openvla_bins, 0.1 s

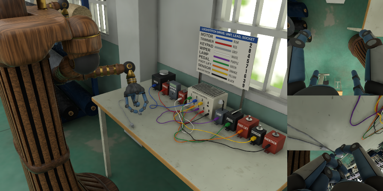R -30 100 1488, 22 97 -12, 28 -18 -94, 0, tips 0 32 125, 14 0 167, -1 -29 69, -14 -1 167. L -573 -405 1880, 2 89 45, 99 4 -13, 195, tips 0 110 179, 110 0 179, 0 -110 179, -110 0 179. Base. Camera 1640, -2 -89 -45

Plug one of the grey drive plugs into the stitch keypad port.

130 123 130 128 125 126 0 128 128 128 128 128 128 128 128 128 128 128 128 128 128 128 128 128 128 255 128 128 128 128 128 128 128 128 128 128 128 128 128 128 128
